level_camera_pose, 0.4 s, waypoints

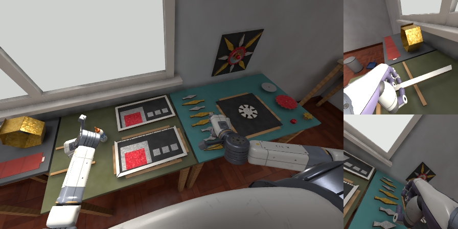R 183 554 369, -2 91 42, -5 -42 91, 15, tips 17 26 106, 17 68 108, 7 43 74, -10 41 66, -21 39 59. L -469 667 331, -17 90 41, 95 4 31, 3, tips 18 -33 106, 18 -59 108, 7 -43 69, -10 -41 62, -22 -40 55. Base. Camera 726, 0 78 62, 100 0 0
R546638342498591542495458591015t500500500i500500500m500500500r500500500l500500500 L383667333483590541595504531003t500500500i500500500m500500500r500500500l500500500 B500500500

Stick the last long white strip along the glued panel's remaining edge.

Ri500501500 L403645339500590544600504492000t500498499i500503499
